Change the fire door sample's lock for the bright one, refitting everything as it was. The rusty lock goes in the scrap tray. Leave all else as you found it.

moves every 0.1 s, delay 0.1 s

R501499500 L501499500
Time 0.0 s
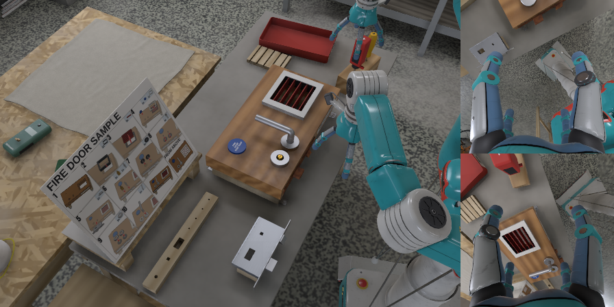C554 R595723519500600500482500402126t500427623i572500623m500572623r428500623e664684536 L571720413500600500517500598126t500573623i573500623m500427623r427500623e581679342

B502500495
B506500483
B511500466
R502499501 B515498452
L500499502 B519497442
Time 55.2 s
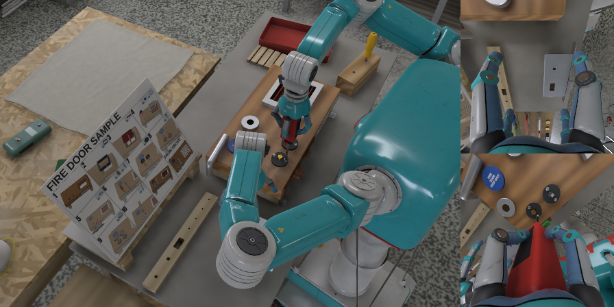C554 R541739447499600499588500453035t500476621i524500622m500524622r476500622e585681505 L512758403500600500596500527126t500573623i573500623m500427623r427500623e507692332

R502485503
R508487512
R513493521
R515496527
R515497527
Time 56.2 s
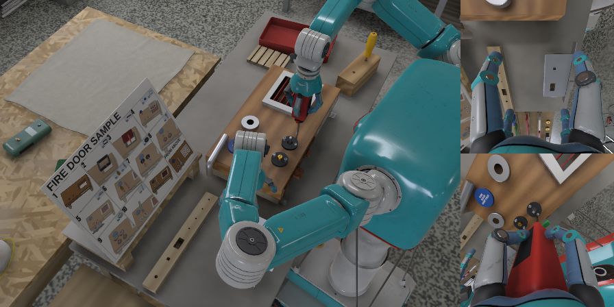C554 R550736463499600499588500453035t500476621i524500622m500524622r476500622e594679521 L511758403500600500596500527126t500573623i573500623m500427623r427500623e507692332

hold
hold
R501504500
R501511500
R501513500
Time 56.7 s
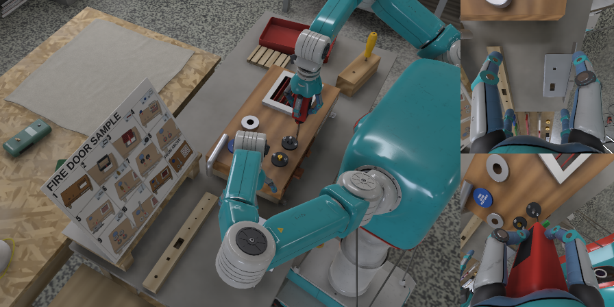C554 R550738463499600499588500453035t500476621i524500622m500524622r476500622e593680521 L511758403500600500596500527126t500573623i573500623m500427623r427500623e507692332

R501511499
R501509499
R501507499
R501507500
hold
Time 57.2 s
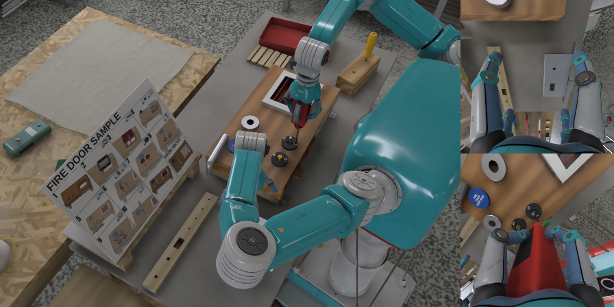C554 R550742463498600499588501453035t500476621i524500622m500524622r476500622e593681522 L512758403500600500596500527126t500573623i573500623m500427623r427500623e507692332

hold
hold
hold
R501506501
hold
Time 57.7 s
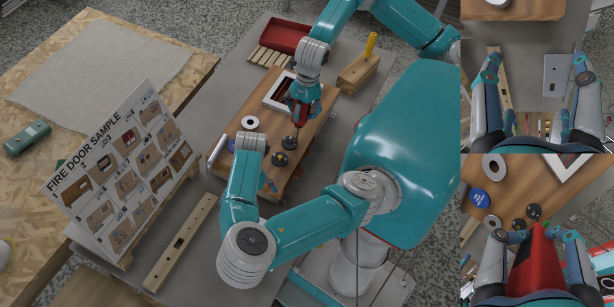C554 R550741463498600499588501453035t500476621i524500622m500524622r476500622e593681522 L512758403500600500596500527126t500573623i573500623m500427623r427500623e507692332

hold
R501506500
hold
hold
R501507501
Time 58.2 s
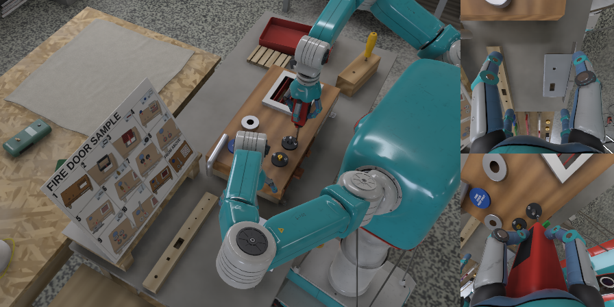C554 R550741463498600499588501453035t500476621i524500622m500524622r476500622e593681521 L512758403500600500596500527126t500573623i573500623m500427623r427500623e507692332

R501507501
hold
R501507500
hold
R500507501
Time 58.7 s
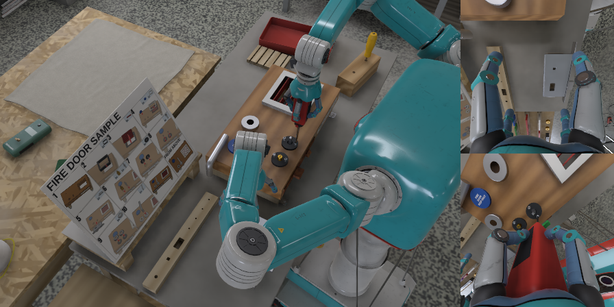C554 R550740463498600499588501453035t500476621i524500622m500524622r476500622e593681521 L512758403500600500596500527126t500573623i573500623m500427623r427500623e507692332

R501507501
hold
R501507500
hold
hold
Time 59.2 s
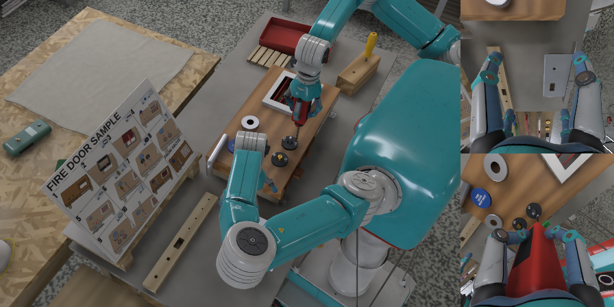C554 R550740463498600499588501453035t500476621i524500622m500524622r476500622e593680521 L512758403500600500596500527126t500573623i573500623m500427623r427500623e507692332

R501507501
hold
hold
hold
hold
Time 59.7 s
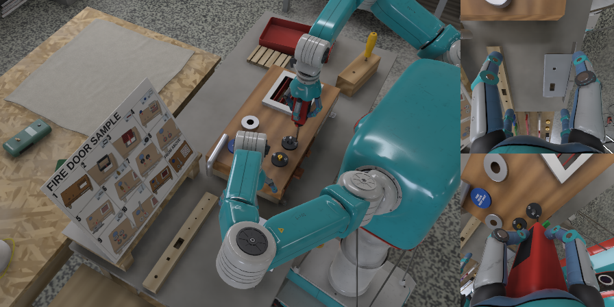C554 R550740463499600499588501453035t500476621i524500622m500524622r476500622e593680521 L512758403500600500596500527126t500573623i573500623m500427623r427500623e507692332

hold
hold
hold
hold
R501502500 L504500507t500498500i498500500m500502500r502500500
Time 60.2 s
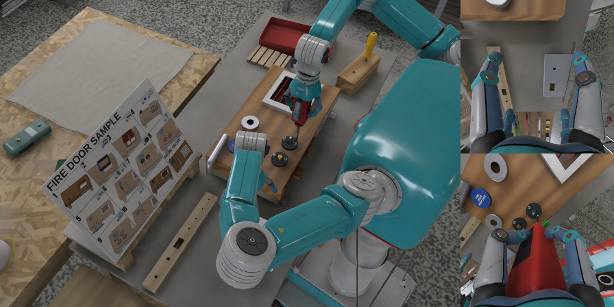C554 R550740463499600499588501453035t500476621i524500622m500524622r476500622e593680521 L512758403500600500596500527126t500573623i573500623m500427623r427500623e507692332

R501497500 L508502515t500489500i489500500m500510500r510500500e489498518
R500490501500500500500 L515504527t500488500i488500500m500512500r512500500
R502483502 L521505536t500489500i488500500m500511500r510500500
R508480510500496501500 L525506542t500492500i489500500m500511500r510500499
R515481521500491501500 L526507545t500494500i488500500m500511500r510500500e479503561
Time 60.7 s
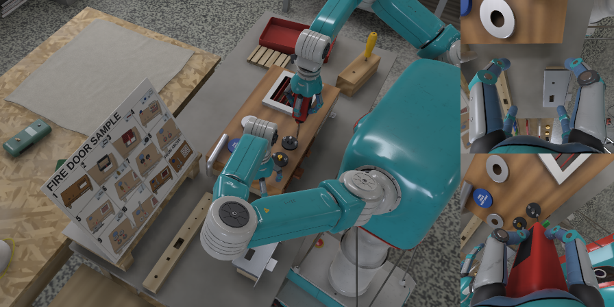C554 R552733466498600499590501457035t500476621i524500622m500524622r476500622e595678523 L522762421500600499596500527102t500558623i556500623m500443623r443500623e497693352

R523488534500486500500 L527507547t500495500i488500500m500511500r510500500e485503565
R529495543500482500500 L527507546t500495500i489500500m500511500r511500500e491505564
R531498546500481500500 L526506544t500494500i488500500m500511500r511500500e497505560
R532499546500481500500 L523506539t500492500i495500500m500510500r511500500
R532499545500481500500 L518504529501499500500t500491500i495500500m500505500r505500500
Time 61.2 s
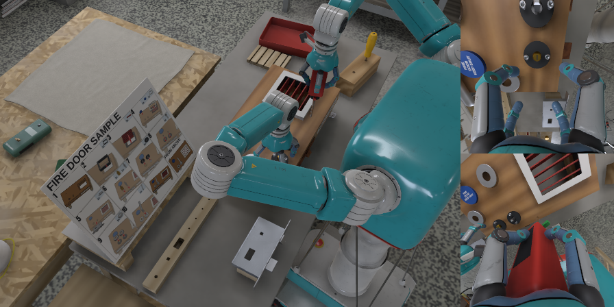C554 R566732487499600499599501485035t500476621i524500622m500524622r476500622e613681543 L534766443500600499596500527080t500550623i542500623m500457623r456500624e494695386

R531499545501481500500 L512502519t500491500i497500500m500504500r505500500
R531498545501481500500 L506500509t500492500
R531499546500481500500e552510523 Lt500493499i485500497m500515497r516500497
R531499546500481500500e554509518 Lt500497500i499500500m500501500r501500500
R532498545501481500500e554509513
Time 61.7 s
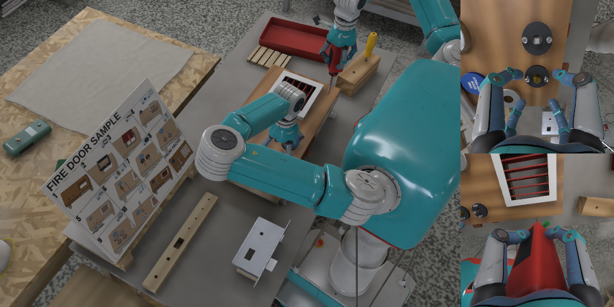C554 R585733515500600499597501524035t500476621i524500622m500524622r476500622e641687557 L537766448500600500596500528059t500539623i534500622m500466623r466500623e495696392

R531499545501481500500e553508508 Lr494500501
R531500545500481500500
R531503545500481501500
R531508545501481501500
R529515543501482500500
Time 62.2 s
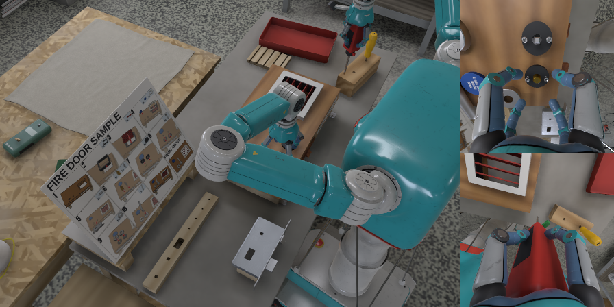C554 R603736539500600499583501557035t500476621i524500622m500524622r476500622e670692558 L537766448500600500596500528064t500539623i538500623m500462623r462500623e495696392

R528520541500483500500
R526522538500484500500
R524521534501485500500
R516518522501490500500
R508514510501495500500
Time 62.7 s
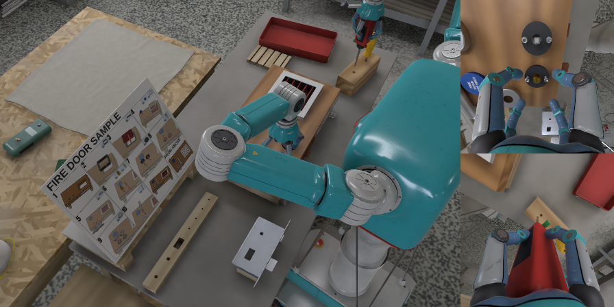C554 R614747556500600499567501574035t500476621i524500622m500524622r476500622e686695553 L537766448500600500596500528064t500539623i539500623m500462623r462500623e495696392

R502507503
R501501500
hold
hold
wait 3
R500505499 L501506499
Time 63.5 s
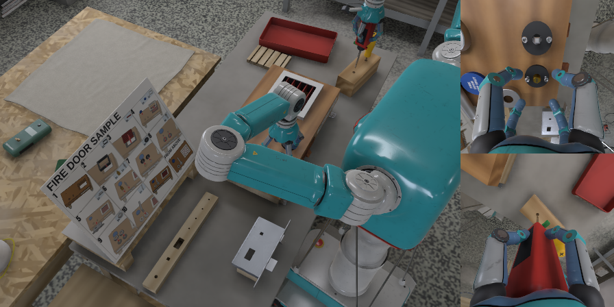C554 R614750557501600499566500575035t500476621i524500622m500524622r476500622e686695553 L537766448500600500596500528064t500539623i539500623m500462623r462500623e495696392

R500512500 L501514499
R500514500 L501520499
R500513499 L501521499
R501514499 L501517499
R501517499 L501512499
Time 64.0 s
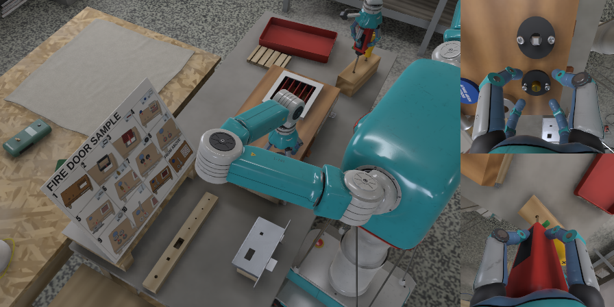C554 R614757557501600499566500575035t500476621i524500622m500524622r476500622e685697554 L537775448500600500596500528064t500539623i539500623m500462623r462500623e494703394

R501521499 L500506500
R501523499
R500519499e497503502
R500513500
R500505500
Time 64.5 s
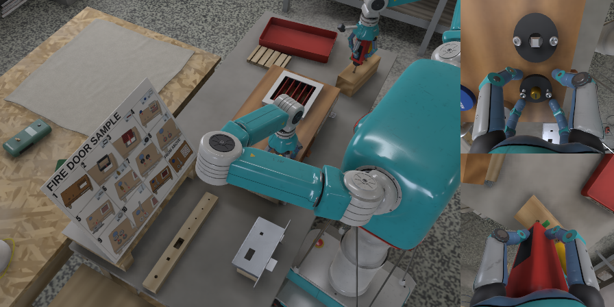C554 R614769557501600499566500575035t500476621i524500622m500524622r476500622e684700555 L537778448500600500596500528064t500539623i538500623m500462623r461500623e494704394

hold
Li501500500
hold
Rt500524487i465500478m500465478r535500478 Lt500495500i496500500m500504500r504500500
Rt500509497i486500495m500486495r514500495 Li495500500m500505500r505500500
Rt500499500i501500500m500501500r499500500 Lt500495500
Rt500498500i501500500m500502500r498500500 Lt500494500i495500500m500501500r501500500
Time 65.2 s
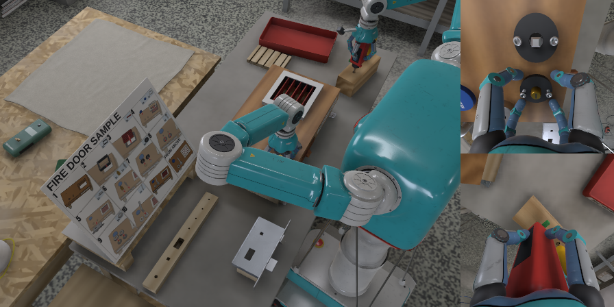C554 R614770557501600499566500575037t500474622i526500623m500525623r475500623e684700555 L537778448500600500596500528059t500534623i535500623m500463623r463500623e494704394

Rt500497499i502500499m500502499r498500499 Lt500494500i495500500r499500500
Rt500497499i503500499m500503499r497500499 Lt500494500i495500500r499500500
Rt500490501i511500500m500511500r489500500 Lt500494500i495500500
R501499499 Lt500499500i495500500
Rr492500501 Lt500495499i494500499m500507499r507500499
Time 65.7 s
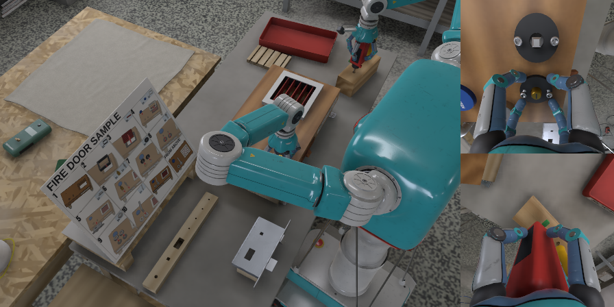C554 R614770557501600499566500575051t500467622i532500623m500532623r468500622e684700555 L537778448500600500596500528052t500528624i531500623m500463623r463500623e494704394

Lt500489496i485500495m500517496r517500496
Lt500483492i477500490m500525491r525500491
Lt500482492i477500490m500523492r521500492
hold
Lt500484493r519500493
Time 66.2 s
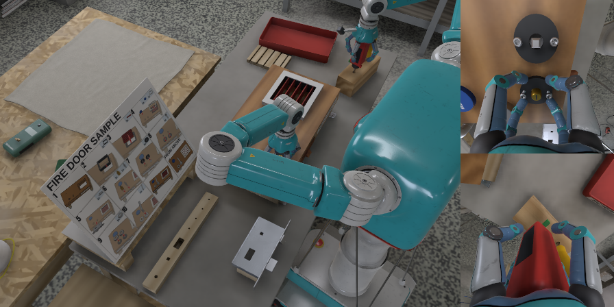C554 R614770557501600499566500575061t500463623i538500623m500538623r463500623e684700555 L537778448500600500596500528046t500526623i528500622m500467622r469500622e494704394

R500498500
R500492500
R500483500
R500473500
R500466499
R500462499
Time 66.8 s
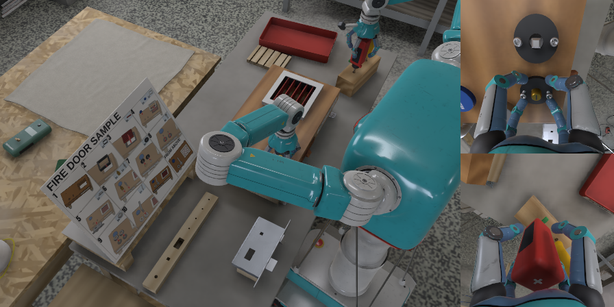C554 R614760557500600499566500575061t500463623i538500623m500538623r463500623e685697554 L537778448500600500596500528046t500526623i528500622m500467622r469500622e494704394

R500461500
R500461500
R500463499
R500471499
R500480499
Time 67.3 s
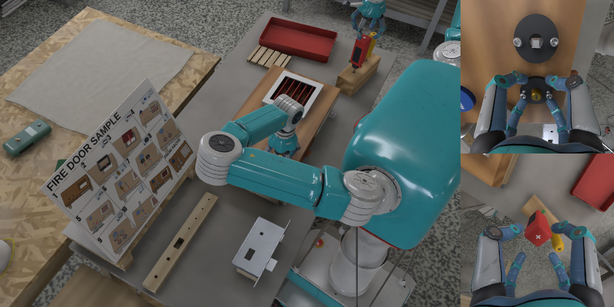C554 R614742557500600499566500575061t500463623i538500623m500538623r463500623e686693553 L537778448500600500596500528046t500526623i528500622m500467622r469500622e494704394

R500489500
hold
hold
R501499499 Li478501490m501522492r519501493
Li478501490m501522492r519501493
L500497499i478501490m501522492r519501493
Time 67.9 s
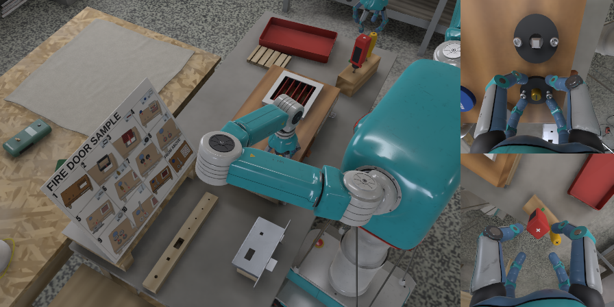C554 R614738557501600499566500575061t500463623i538500623m500538623r463500623e685693552 L537778448500600500596500528046t500526623i528500622m500467622r469500622e494704394

L500495500i478501490m502522492r519501493
L500494500i478501491m502522492r519501493
L501494500i478501491m502522492r519501493
Li478501491m502522492r519501493
L500497500i478501491m502522492r519501493
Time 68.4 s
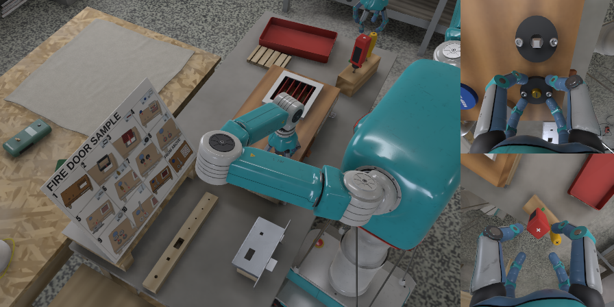C554 R614738557501600499566500575061t500463623i538500623m500538623r463500623e685693552 L538776449500600500596500528045t500526623i528500622m500467622r469500622e494703394

L500497500i478501491m502522492r519501493
Li478501491m502522492r519502493
L501497499i478501491m502522492r519502493
L501496499i478501491m502522492r519502493
L500494500i478502491m502522492r519502493
